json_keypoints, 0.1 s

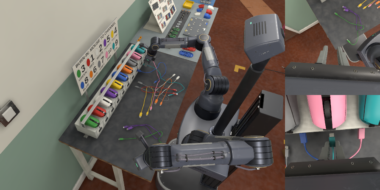R 575 -389 46, 26 0 -97, 1 -100 0, 15. L 266 403 345, 33 -24 -91, -57 -82 0, 26. Base. Camera 154 716 1187, 23 -57 -79, -92 -40 2
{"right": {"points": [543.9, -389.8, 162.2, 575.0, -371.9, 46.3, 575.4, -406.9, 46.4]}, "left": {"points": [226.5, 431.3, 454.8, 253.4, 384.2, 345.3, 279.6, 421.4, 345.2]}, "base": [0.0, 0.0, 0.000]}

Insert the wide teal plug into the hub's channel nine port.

{"right": {"points": [549.7, -389.1, 162.2, 580.9, -378.6, 46.3, 581.3, -398.6, 46.4]}, "left": {"points": [226.5, 431.4, 454.8, 253.4, 384.1, 345.4, 279.6, 421.4, 345.2]}}
